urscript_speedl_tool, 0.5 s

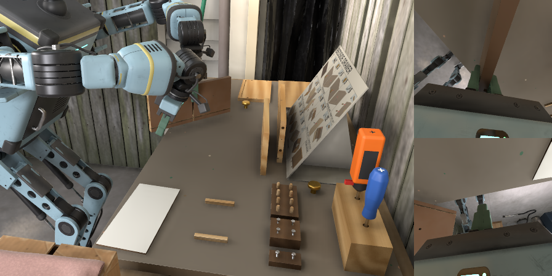R -132 439 888, -41 91 9, -17 2 -98, 0. L -50 417 1093, 0 100 0, 54 0 -84, 15. Base. Camera 551, 0 46 89, 100 0 0

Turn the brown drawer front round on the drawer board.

speedl(in_tool([0.000, 0.000, 0.000, 0.00, 0.00, 0.00]), a=5) # right
rq_move(255) # right
speedl(in_tool([0.049, 0.018, -0.002, 0.00, 0.01, 0.53]), a=5) # left
rq_move(253) # left
set_base([0.000, 0.000, 0.000])
